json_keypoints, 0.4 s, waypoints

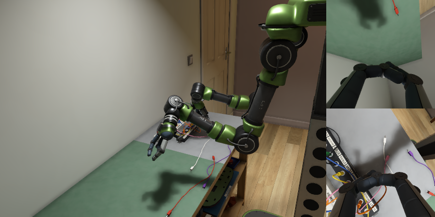R 517 -143 930, -28 -28 -92, -88 47 13, 0, tips 0 -18 146, 12 -22 97, -12 19 147. L 480 494 1039, 28 57 -77, -75 63 19, 0, tips 0 18 145, 12 21 97, -12 -20 147. Base. Camera -52 1223 1624, 50 -78 -39, -85 -52 -7
{"right": {"points": [551.3, -108.9, 1039.5, 526.2, -147.4, 928.3, 508.6, -138.1, 930.8], "thumb": [0.0, -17.8, 146.0], "index": [11.5, -21.8, 97.3], "middle": [-11.5, 19.4, 146.6]}, "left": {"points": [446.1, 426.3, 1131.8, 472.1, 500.7, 1040.8, 487.2, 488.2, 1037.0], "thumb": [0.0, 17.6, 145.5], "index": [11.5, 21.4, 97.1], "middle": [-11.5, -19.8, 146.7]}, "base": [0.0, 0.0, 0.000]}

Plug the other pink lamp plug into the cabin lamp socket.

{"right": {"points": [572.8, -81.8, 926.9, 501.6, -145.6, 853.7, 487.0, -133.5, 860.1], "thumb": [0.0, -18.2, 145.1], "index": [11.5, -21.2, 97.0], "middle": [-11.5, 19.5, 146.7]}, "left": {"points": [446.3, 426.8, 1131.5, 472.2, 501.3, 1040.5, 487.6, 488.5, 1036.7], "thumb": [0.0, 18.1, 145.6], "index": [11.5, 21.4, 97.8], "middle": [-11.5, -19.7, 146.7]}, "base": [0.0, -0.2, 0.000]}
